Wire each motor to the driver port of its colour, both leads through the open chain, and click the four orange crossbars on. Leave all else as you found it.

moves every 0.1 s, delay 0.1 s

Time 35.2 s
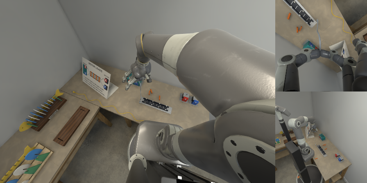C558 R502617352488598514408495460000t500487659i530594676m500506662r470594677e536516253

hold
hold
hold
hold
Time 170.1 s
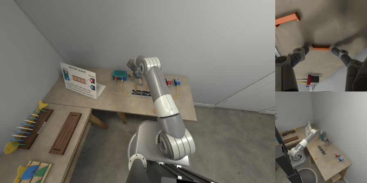C558 R512711428527596505493497600064t500453676i530626656m500540678r470626656e526584352

R505499501498500526500
R506499500498500526500
R506500500499501526500
R505501500499501525500e566518498
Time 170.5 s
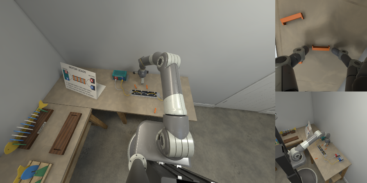C558 R513711428490599502494498600064t500453676i530626656m500540678r470626656e552583353

R505502501498500525500e564528495
R505502501499500525500
R504503501499501521500
R502504500499501516500
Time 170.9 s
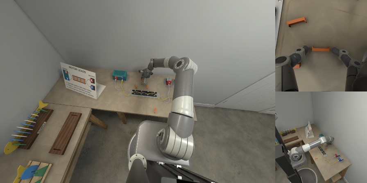C558 R514712428456590500496498600064t500453676i530626656m500540678r470626656e575595351

R501503500500500509500
hold
R500500500
hold
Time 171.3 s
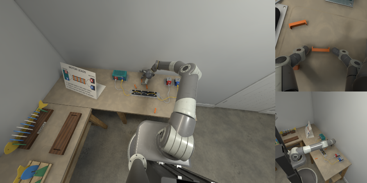C558 R514712428447585500496498600064t500453676i530626656m500540678r470626656e579600351

hold
R501500501
R502500502
hold
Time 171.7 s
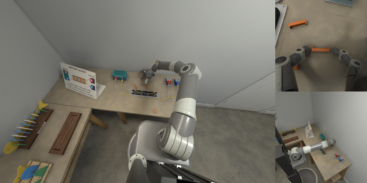C558 R515712429447585500496498600064t500453676i530626656m500540678r470626656e579600351

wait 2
Rt500504500m500497500
hold
Rt500505500
Rt500505500m500497500
Rt500505500m500497500
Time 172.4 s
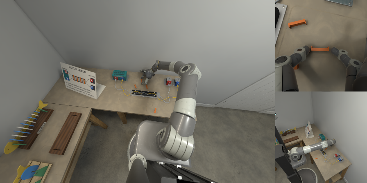C558 R515712429447585500496498600058t500457676i530626656m500538678r470626656e579600351

Rt500505500m500497500
Rt500505500m500497500
Rt500505500m500497500
hold
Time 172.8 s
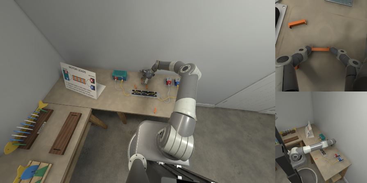C558 R515712429447585500496498600050t500462676i530626656m500535678r470626656e579600351

Rm500497500
Rt500502500
Rt500500499m500496499
R500500500t500499499
R500496500500500498500t500498499
R499493500500500495500t500498499
R497493499501500488500t500499500
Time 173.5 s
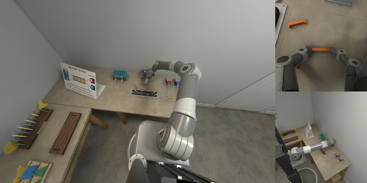C558 R515711429449586500496498600049t500460675i530626656m500533678r470626656e577597351

R496496499501500481500
R495497500501500478500
R495498500501500476500
R495499499501500475500
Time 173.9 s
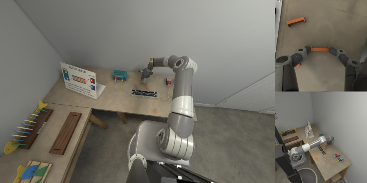C558 R514710429474596501496497600050t500459675i530626656m500532678r470626656e558585353

R495499499501500476500
R495499500501500476500
R495499500501500475500
R494499500501500475500
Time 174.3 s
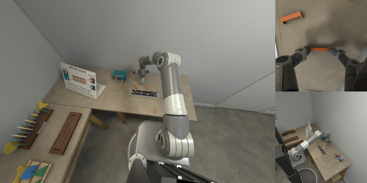C558 R513710429509600503495498600050t500459675i530626656m500532678r470626656e533582353

R495500500501499475500
R496501500501499475500
R495502499502500475500
R495503499502500477500
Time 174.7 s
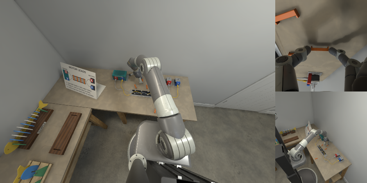C558 R512710429543590504494498600050t500459675i530626656m500532678r470626656e510593350

R496504500501499480500
R498506500500500487500
R499507499500500494500
R500504499
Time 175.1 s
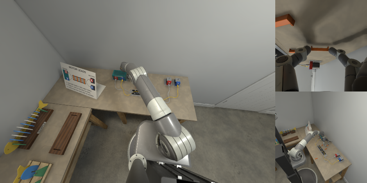C558 R511712429563578505494498600050t500459675i530626656m500532678r470626656e501606348

hold
R500500500
hold
Rt500495500m500503500
Rt500494500
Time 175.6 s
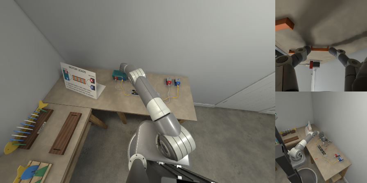C558 R511712429564577506493498600050t500459675i530626656m500532678r470626656e501607348

hold
Rt500495500m500503500
Rt500498500m500503500
Rm500503500
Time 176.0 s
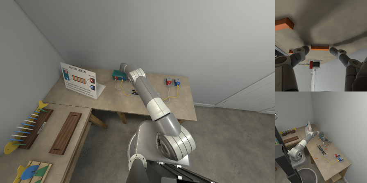C558 R511712429564577506493498600060t500453675i530626656m500536678r470626656e501607348

Rm500503500
Rm500503500
Rm500503500
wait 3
R499490498500499501500
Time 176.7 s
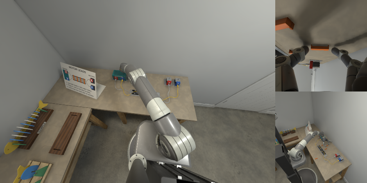C558 R511712429564577506493498600064t500453675i530626656m500540678r470626656e501607348

R497481496500498504500
R492483490499495512500e517450500
R489492484498492518500
R486496482497490521500
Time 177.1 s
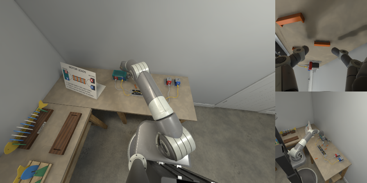C558 R507707425550586509486498599064t500453675i530626656m500540678r470626656e507587347

R484497480496489523500
R484498480495489523500
R485498481494490523500
R485499482492490523500
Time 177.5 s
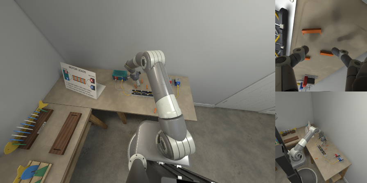C558 R500706416518598509470497595064t500453675i530626656m500540678r470626656e524572347

R485499483492490522500
R488501487493492518500
R492504491494494513500
R495504495496497508500
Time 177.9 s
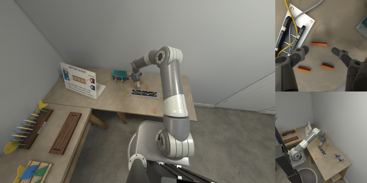C558 R493706410492600499458497591064t500453675i530626656m500540678r470626656e541572349

hold
hold
hold
hold
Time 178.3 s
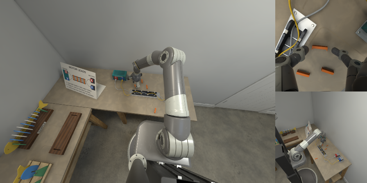C558 R493707409489599498458497591064t500453675i530626656m500540678r470626656e544573350

hold
R501500500
hold
hold
hold
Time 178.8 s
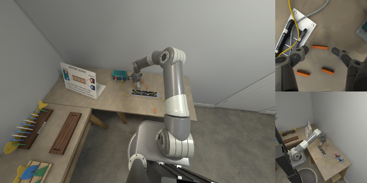C558 R493707409489599498458497591064t500453675i530626656m500540678r470626656e544573350

R500508500
R499515501500500499500
R498514502502500496500
R497508502504501493500
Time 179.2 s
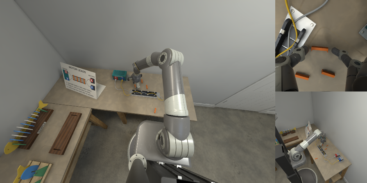C558 R493712410492600499458498591064t500453675i530626656m500540678r470626656e541576351

R496503502506502488500
R495501504508503482500
R494500504509503480500
R494501503509502479500t500501501e443505486
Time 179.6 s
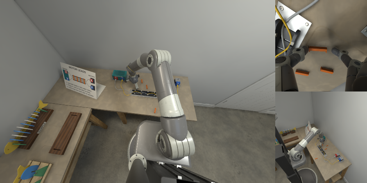C558 R492712411515599509461498592065t500452675i530626656m500540678r470626656e521574348

R496501502509501479500e447512487
R496502502509501479500e448517485
R496502501508501482500e456518486
R497502501506501487500e466516488
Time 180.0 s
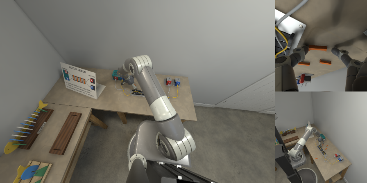C558 R491712412543589519462499593065t500452676i530626656m500540678r470626656e500581342

R499501501504500493500
R501501500502500497500
R501501500
hold
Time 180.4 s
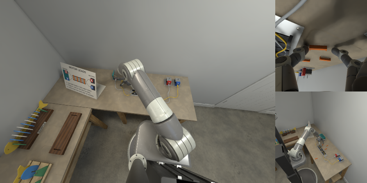C558 R490713412548585521463498593064t500453676i530626656m500540678r470626656e495583340

Rm500498501
Rt500507499
hold
Rm500497500
Rm500497500
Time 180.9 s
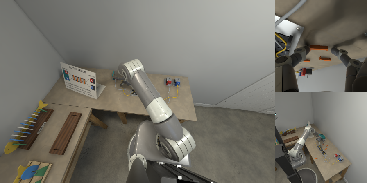C558 R490713412548585521463498593058t500457676i530626656m500538679r470626656e495583340

Rm500497500
Rm500497500
Rm500497500
Rt500502500m500497500
Rt500503500m500497500
Rm500497500
Rm500497500
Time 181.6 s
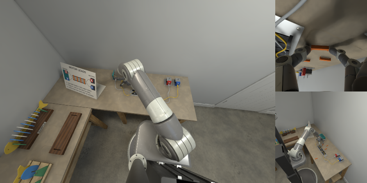C558 R490713412548585521463498593050t500459676i530626656m500532679r470626656e495583340

Rm500496500
R500500501m500496499
R501497501500500502500m500496499
R501493500499500505500t500503499m500496499
R503493501496500511500t500504499m500496499
R504496501493500517500
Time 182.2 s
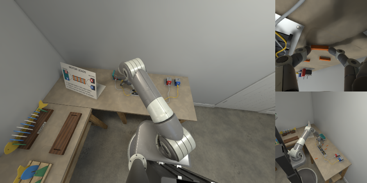C558 R490711412544588520463497593049t500459675i530626656m500531679r470626656e501579341

R505498502492500521500t500504499
R504498502491500523500
R504498502491501523500
R505499503491501523500
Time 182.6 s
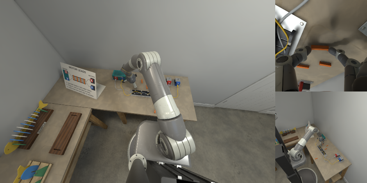C558 R491710413515599509463498593048t500460675i530626656m500531679r470626656e523574348

R505500502491500523500
R505500502492500523500
R504500502491501523500
R504500503491501524500e562535507
